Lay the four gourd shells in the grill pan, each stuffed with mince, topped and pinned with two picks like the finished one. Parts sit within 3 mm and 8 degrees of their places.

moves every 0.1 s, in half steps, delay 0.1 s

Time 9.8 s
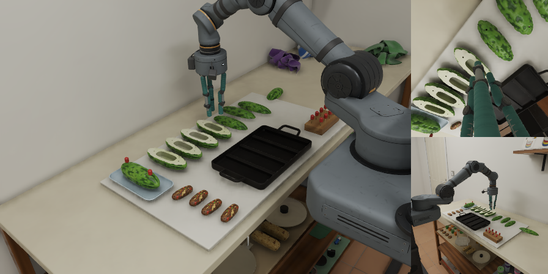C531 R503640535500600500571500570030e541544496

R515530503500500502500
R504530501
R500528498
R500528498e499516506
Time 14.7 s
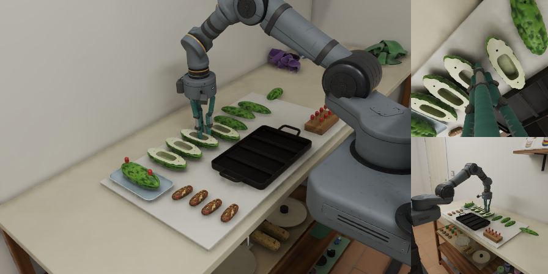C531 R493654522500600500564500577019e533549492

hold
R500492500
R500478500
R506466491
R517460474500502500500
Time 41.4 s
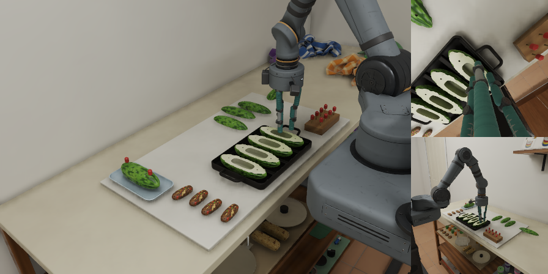C531 R557647514500600500568500574029e578526488

R448490410500512500500
R447498404498512500500e468486451
R444500403498512500500e466492452
R445500405498512500500e462494452
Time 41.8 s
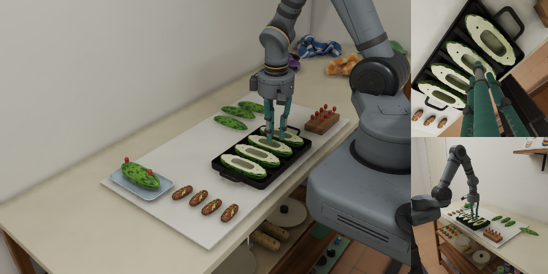C531 R547645497500600501573499568029e571521477

R445500405498512500500e464500454
R443502405498512500500e466502454
R447502404498512502500e464502452
R444502403498512502500e462502450
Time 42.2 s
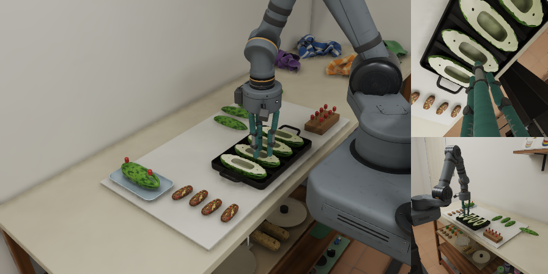C531 R535645477501600501579499562029e563521466

R442500403498512500500e464508452
R443500405498512500500e458506451
R445502405498512500500e456508452
R443504405498512500500
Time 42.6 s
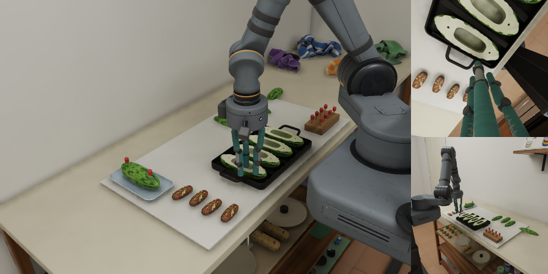C531 R522645454500600501584499553029e555521455

R445506407498512500500
R453512417498512502500
R460518432498512502500
R473520456498510502500
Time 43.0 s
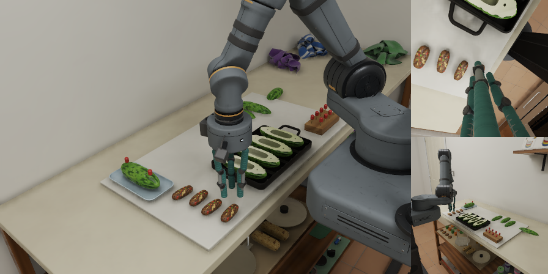C531 R511647435500600501589499545029e545524444

R488520478498506500500
R496512493
hold
hold
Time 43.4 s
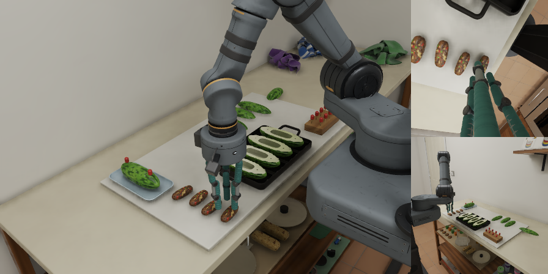C531 R509650430500600500591499542029e539527440

hold
R502506502500502500519
R502514502
R502522502500500500500
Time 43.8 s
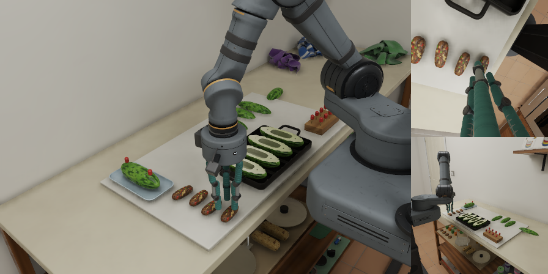C531 R509651430500600500591500541030e539528440

R502526500
R502520500
R500510500
R500504500
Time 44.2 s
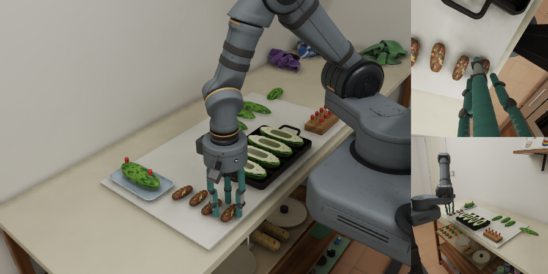C531 R509656430500600500591500542048e537530439

hold
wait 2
R500500500500500500484
hold
hold
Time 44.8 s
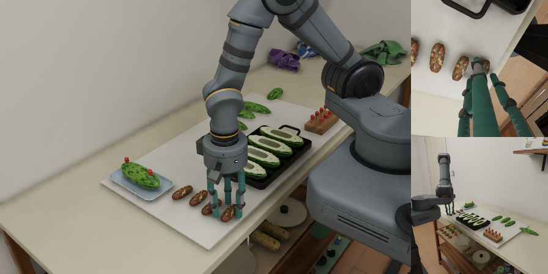C531 R509656430500600500591500542048e536531439

hold
hold
R500500500500500500497
hold
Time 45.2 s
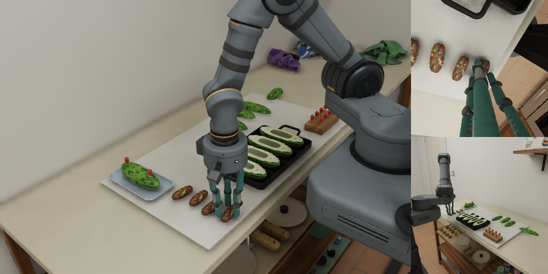C531 R509656430500600500591500542033e536531439

hold
hold
hold
R500486500
R500472502500498500500
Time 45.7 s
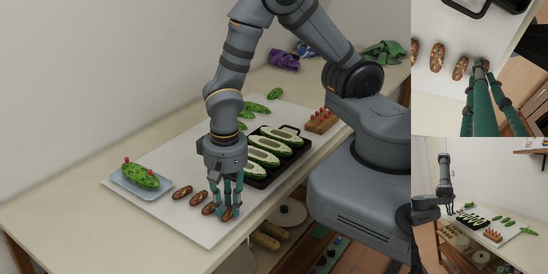C531 R509656430500600500591500542032e536531439

R502468510500488500500
R503474518500478500500
R508480529500470500500
R509482537500464500500
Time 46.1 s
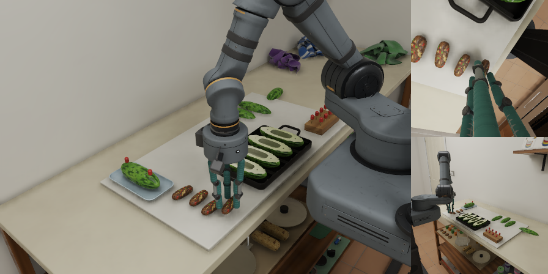C531 R509651432500600500588500547032e540527441

R512484542500462500500
R510486543500462500500
R510488543502462498500
R510488541502462498500
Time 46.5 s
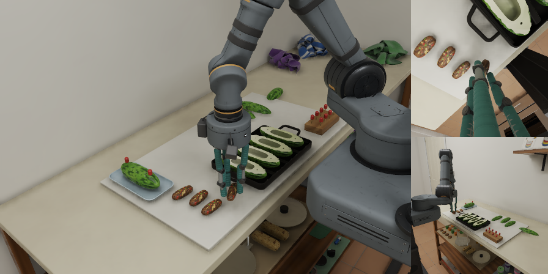C531 R512647441499600500570501571032e545524447

R512490542500462500500
R512490542500462500500
R510490543502462500500
R510492543502462500500
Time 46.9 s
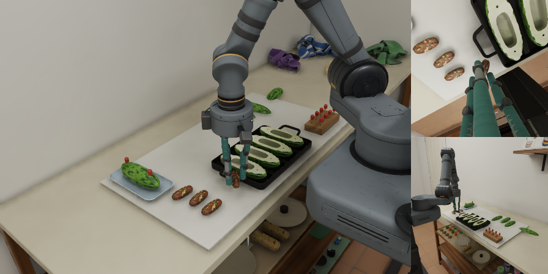C531 R514644450500600499548501588032e549522452

R510492543500462500500
R512492542500462500500
R513492544502462498500
R511494545502462498500
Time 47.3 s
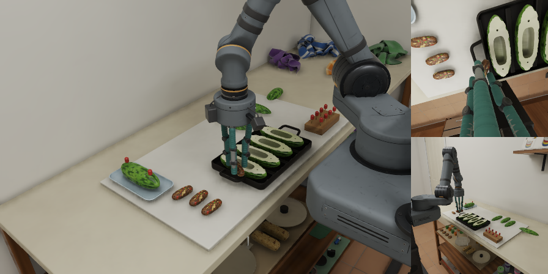C531 R516642459499600500521501598032e552522457

R508498543500462500500
R512500542500462500500
R511502537502462500500
R508506529502464500500
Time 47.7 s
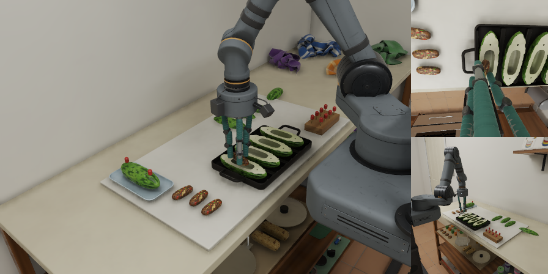C531 R519642469500600500493500600032e555522462

R504510520500470500500
R502510510500476500500
hold
hold
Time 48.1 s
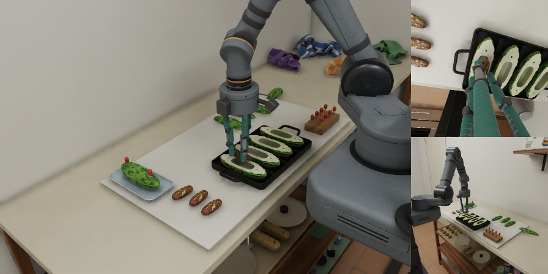C531 R520643473500600500472500596032e555523464

hold
R501510496
R503518493500498500500
R503524495
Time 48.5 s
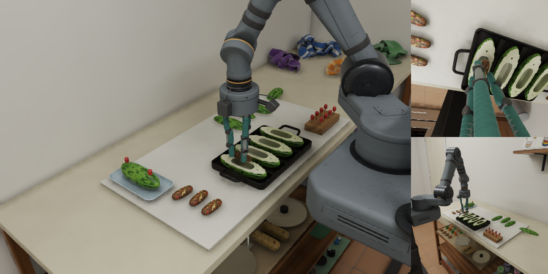C531 R520644473500600500469500595032e554523464

R502524500
R502518500
R500510500
hold
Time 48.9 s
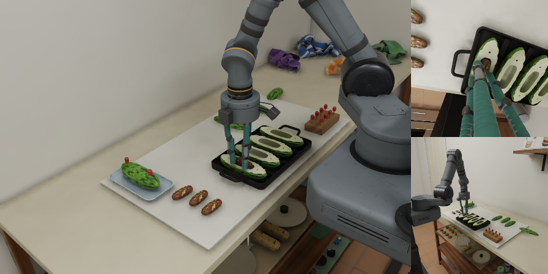C531 R521649472500600500468500595032e551525465

hold
hold
R500500500500500500516
hold
hold
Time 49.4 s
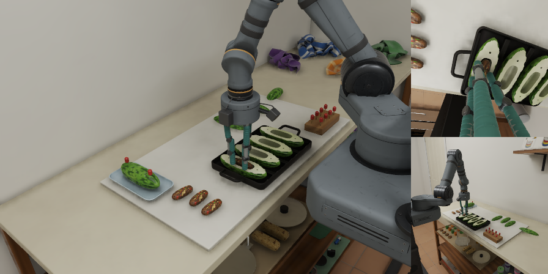C531 R521650472500600500468500595032e551526465

hold
hold
hold
R500494500
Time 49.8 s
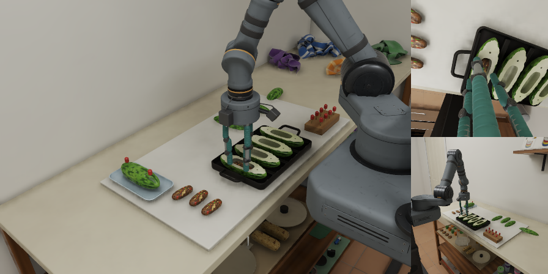C531 R521650472500600500468500595048e551526465

R500486500
R498480498500506500500
R491480494500516500500
R483484487500526500500
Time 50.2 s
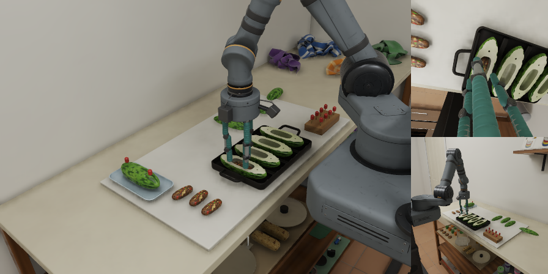C531 R520647472500600500470500595048e552524464

R476490480500532500500
R473496477500536500500
R471498475500538500500
R471498475500536500500
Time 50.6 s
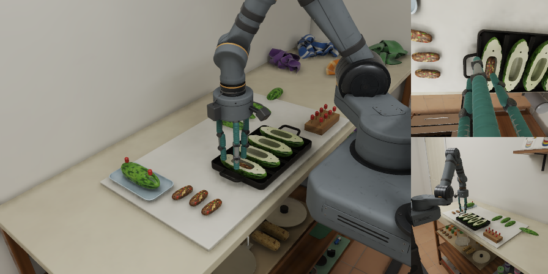C531 R515645468500600500496500600048e550523462

R473500477500536500500
R471500477500536500500
R471500477500536500500
R471502475500536502500
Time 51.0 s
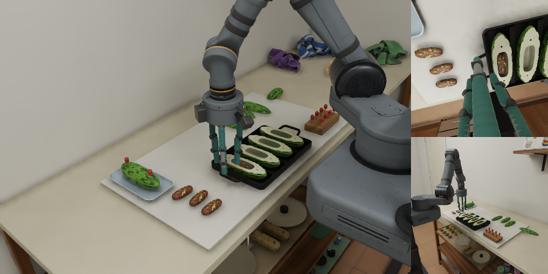C531 R510644463500600500519500598048e546524459

R471502475500536502500
R473502477498536500500e484512491
R473504477498536500500
R473504477500536502500
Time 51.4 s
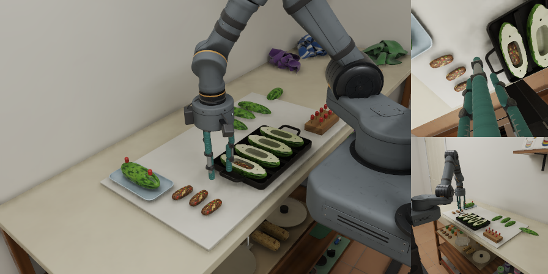C531 R503645457500600500548500588048e541526456

R471504475500536502500
R471504475500536500500
R471506477500536500500
R471508479500536502500
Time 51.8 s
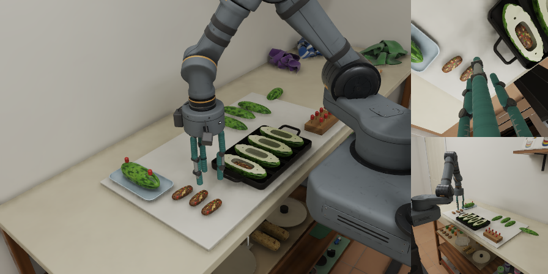C531 R498646453500600500567500574048e536528453

R473508479500536502500
R475510478500536500500
R478512482500536500500
R486514489500532502500
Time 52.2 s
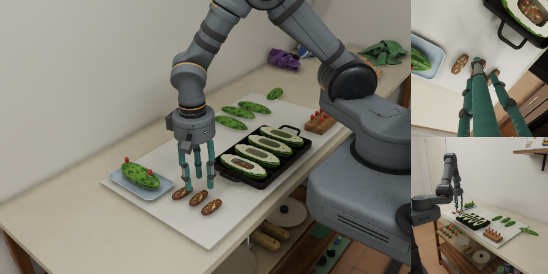C531 R491648447501600500587499550048e531530450

R493512495500526502500
R500506498500516502500
R498502498
hold
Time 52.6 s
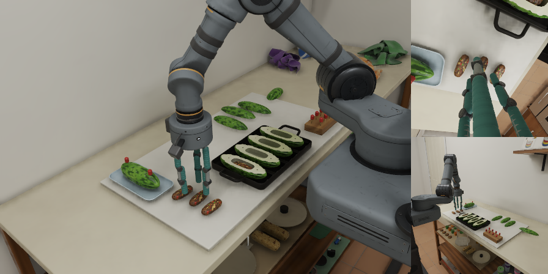C531 R490650446500600501594500535048e529532449

R500500500498500500500
hold
hold
hold
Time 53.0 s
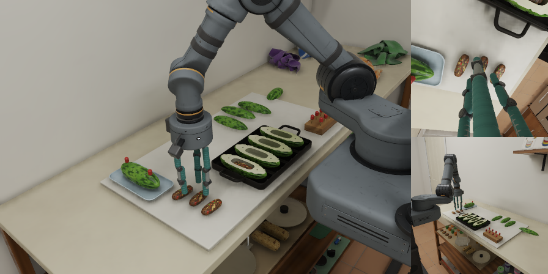C531 R490650446500600500594501535048e529532449

R500508498
R500518498
R500524500
R498526500
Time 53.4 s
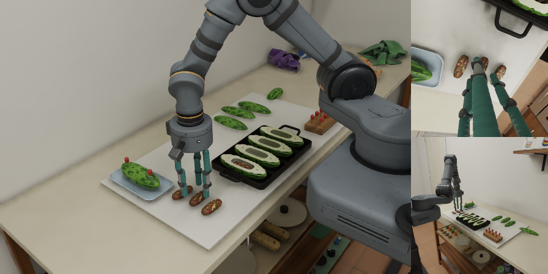C531 R490652446500600500594500535048e528533449

R500520500
R500512500
hold
hold
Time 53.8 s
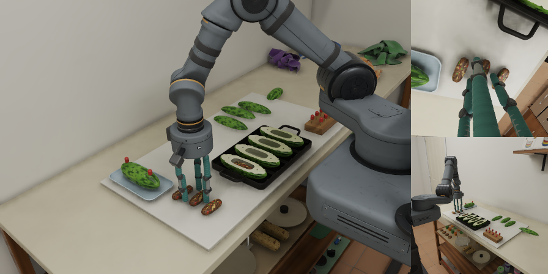C531 R490656446500600500594500535048e526535449

hold
R500500500500500500484
hold
hold
hold
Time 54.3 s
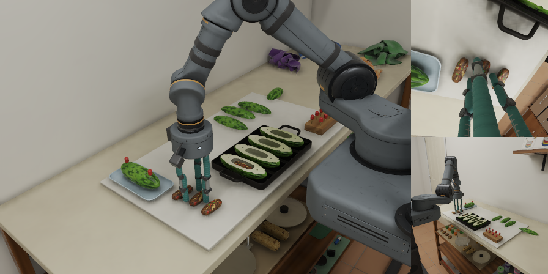C531 R490656446500600500594500535045e526536449

hold
hold
hold
hold
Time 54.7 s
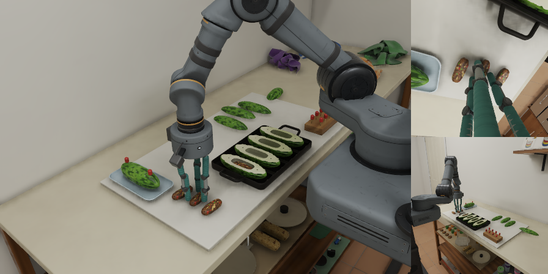C531 R490656446500600500594500535033e526536449

R500486500
R500472500500498500500
R507466505500490500500
R515468513502478498500
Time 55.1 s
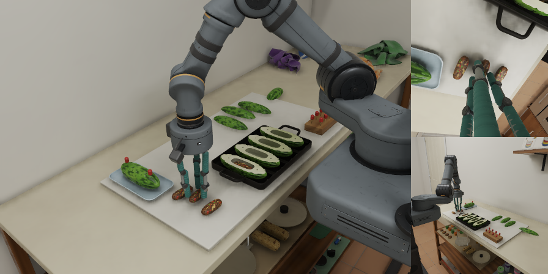C531 R490653446499600500594501535033e527534449

R525472524502470498500
R532478530500466500500
R537484533500464500500
R539486535500464498500
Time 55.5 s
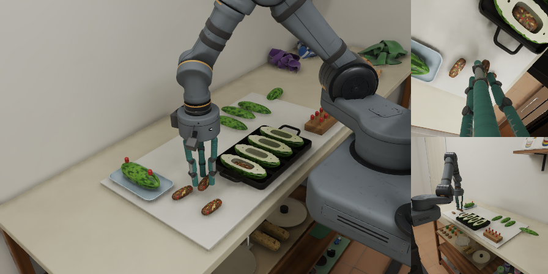C531 R495647452499600500583500556033e534529452

R538488535500464498500
R538490535500464498500
R539492535500464500500
R539492535500464500500
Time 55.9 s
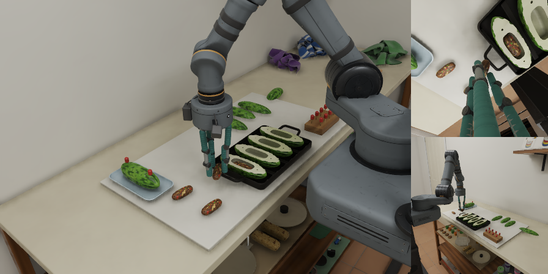C531 R504644459500600500564500577033e541526456

R539492535500464498500
R540492537500464498500
R540494537500464498500
R539494535500464500500
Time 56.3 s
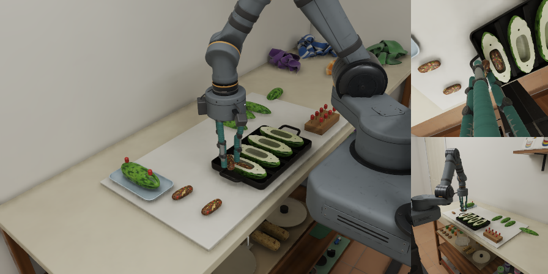C531 R512643467500600500541500591033e548523460

R539492535502464500500
R538492535502462498500
R539496535500464498500
R540498537500464498500
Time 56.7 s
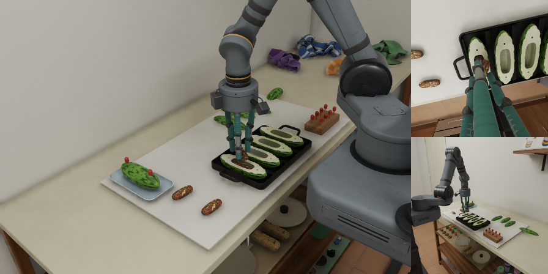C531 R521641475500600500515500599033e555522464

R540498537500464500500
R539502535500464500500
R532506530500464498500
R525510524500464498500
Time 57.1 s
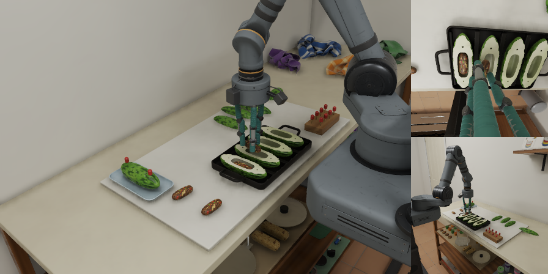C531 R528641482500600500492500600033e562521468

R515514515502470500500
R509512506502478500500
R504506501
hold
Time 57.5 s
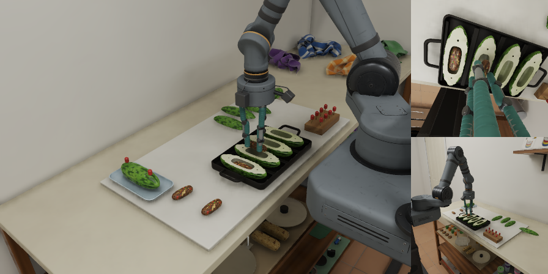C531 R532644485500600500469500595033e563522470

R498500500500500500500
hold
hold
R500510500
R500518500500502500500
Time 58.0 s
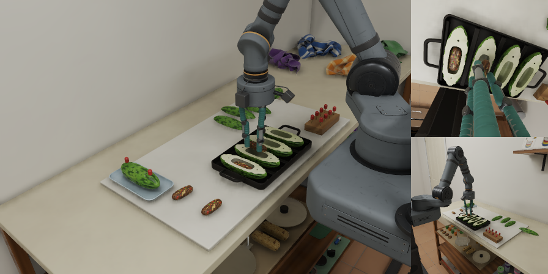C531 R532644485500600500468500595033e563522470

R500524500
R498522502
R500518500
R500510500
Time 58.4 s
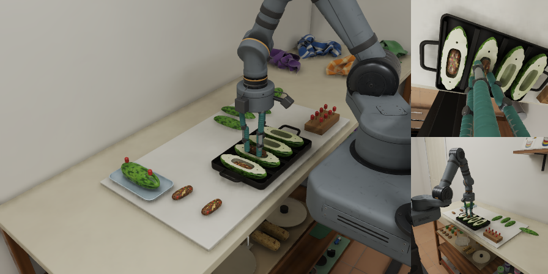C531 R532649485500600500469500595033e559524472

hold
hold
hold
R500500500500500500515
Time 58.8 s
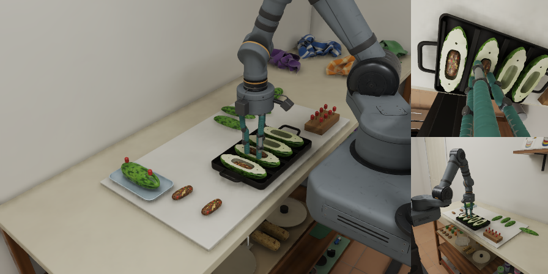C531 R532650485500600500469500595033e558525472

hold
hold
hold
hold
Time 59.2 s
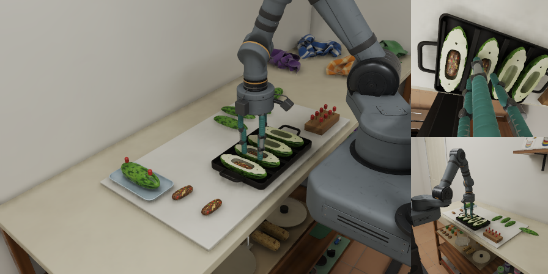C531 R532650485500600500469500595048e558525472

hold
R500494500
R500486500
R497480494500506500500
R489478486500516500500
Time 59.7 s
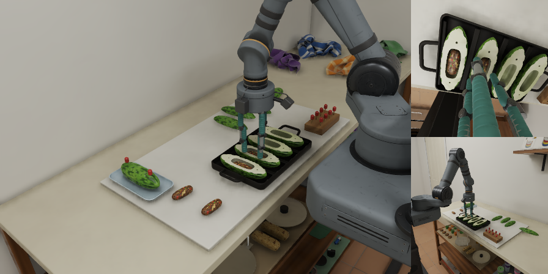C531 R532648485500600500470500595048e559524472

R480482473500526500500
R472488463500534500500e495496476
R469494457500538500500
R471496455500540500500
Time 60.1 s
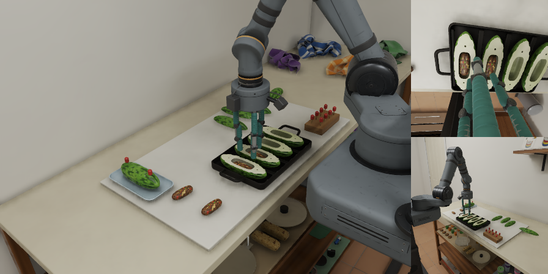C531 R527644479500600501490499600048e560522468

R469498455498540502500
R469500455498538502500
R469500457500538500500
R469500457500538500500
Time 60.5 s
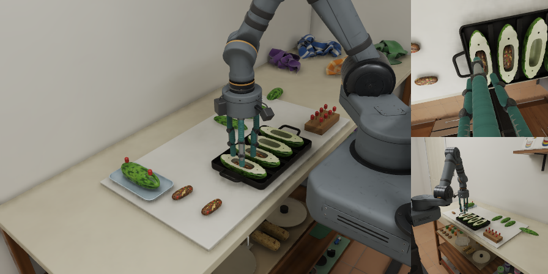C531 R522644470500600500516500599048e555522463

R469502455500538500500
R469502455498538500500
R469502457498540502500
R469502457500540502500
